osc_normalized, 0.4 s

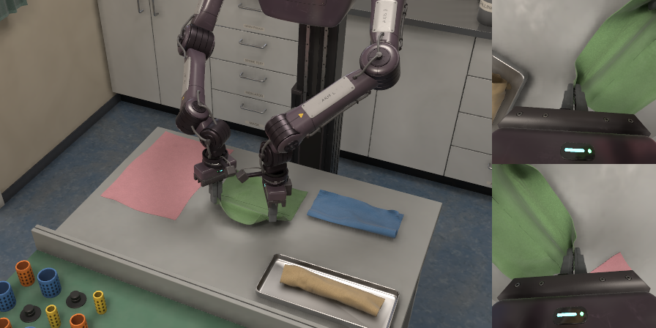R 516 -82 887, 7 0 -100, 85 -52 6, 2. L 523 92 890, 7 0 -100, -85 -52 -6, 2. Base. Camera 1697 567 2069, -71 -33 -62, -42 91 -1

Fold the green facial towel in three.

[-0.130, 0.004, 0.122, -0.032, -0.073, 0.314, 0.97, -0.144, -0.001, 0.125, 0.034, -0.079, -0.317, 0.96, 0.000, 0.000, 0.000]
